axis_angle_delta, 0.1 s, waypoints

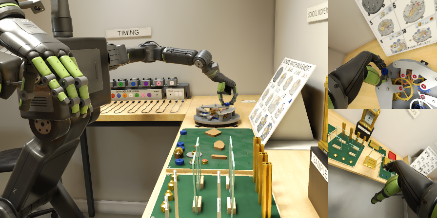R 349 -457 255, 0 0 -100, 100 0 0, 96, tips 15 -12 123, 21 106 124, 4 106 125, -13 107 122, -28 104 102. L 458 514 67, 0 0 -100, -84 -54 0, 25, tips 15 -27 125, 24 -67 125, 6 -66 126, -10 -40 64, -21 -38 58. Base. Camera 683 -835 344, -36 91 -21, 93 35 -5

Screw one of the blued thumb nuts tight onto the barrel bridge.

right position: 0.0 0.0 0.0
left position: 0.0 0.1 -0.1; rotation: 0.00 0.00 1.00 25.0; gripper: 2.4; thumb: 0.0 0.0 0.0; index: 0.0 -0.1 0.1; middle: 0.0 0.0 0.0; ring: 0.0 0.0 0.2; little: 0.0 0.0 0.0
base: 0.0 0.0 0.0
